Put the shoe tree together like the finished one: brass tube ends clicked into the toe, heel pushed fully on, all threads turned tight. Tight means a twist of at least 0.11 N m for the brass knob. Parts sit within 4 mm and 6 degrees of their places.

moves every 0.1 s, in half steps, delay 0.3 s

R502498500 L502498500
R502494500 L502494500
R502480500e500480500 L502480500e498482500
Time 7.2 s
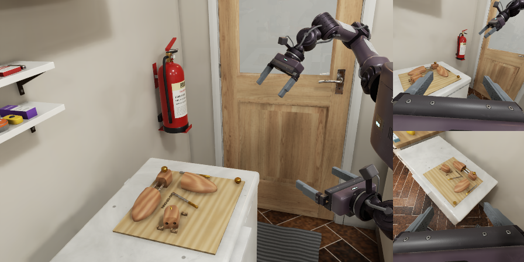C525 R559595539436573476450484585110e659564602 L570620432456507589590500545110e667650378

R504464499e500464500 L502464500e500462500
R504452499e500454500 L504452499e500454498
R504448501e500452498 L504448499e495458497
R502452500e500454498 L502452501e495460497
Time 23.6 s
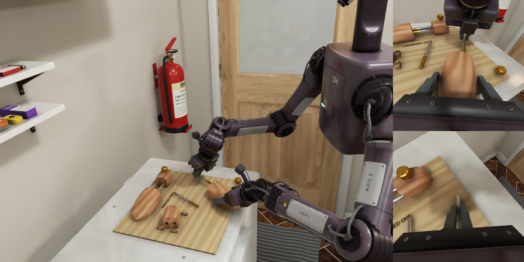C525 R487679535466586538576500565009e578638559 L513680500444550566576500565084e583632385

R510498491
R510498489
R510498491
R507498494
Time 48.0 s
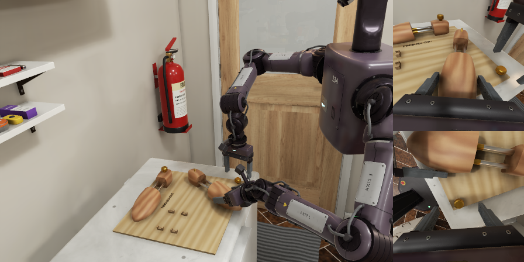C525 R529677526500600500419500559086e555581589 L513680500444550566576500565084e583632385

R504518499
R502510500
R502502500500500502465
hold
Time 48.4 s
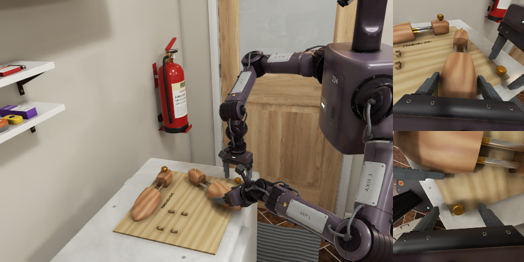C525 R528684526500600500419500559079e554584587 L513680500444550566576500565084e583632385

hold
hold
hold
hold
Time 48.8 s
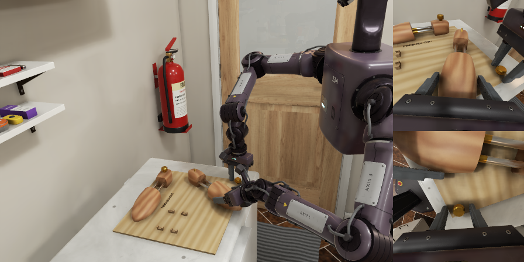C525 R528684526500600500419500559044e554584587 L513680500444550566576500565084e583632385

R500498498500500500460
R500498498500500500460
R502498500500500500470
hold
R500486500
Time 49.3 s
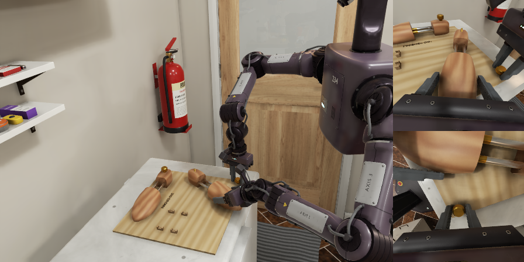C525 R528684526500600500419500559025e554584587 L513680500444550566576500565084e583632385

R492464502500496500500
R473450509500488500500
R446448516500478500500
R426450519500470500500
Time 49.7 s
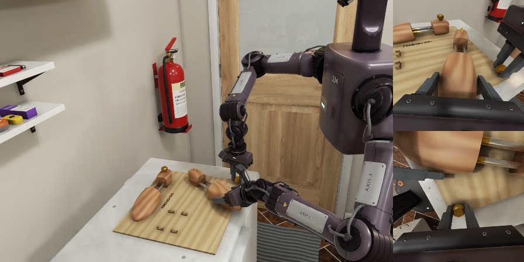C525 R527681526500600500419500558025e554582587 L513680500444550566576500565084e583632385

R415454516500466500500
R412458512500466500500e473460466
R411460508500466500500e468452457
R413464506500468500500e466468449
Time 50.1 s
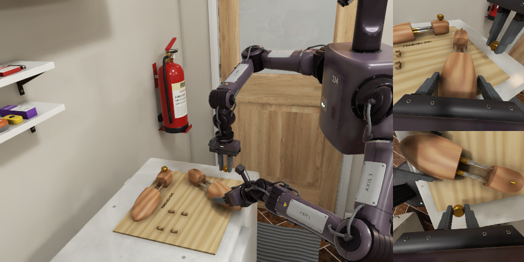C525 R514671529500600500409500542025e554577587 L513680500444550566576500565084e583632385

R420470504500470500500e468484448
R438482499500476502500e474490453
R460496498500484502500
R479500499500492502500
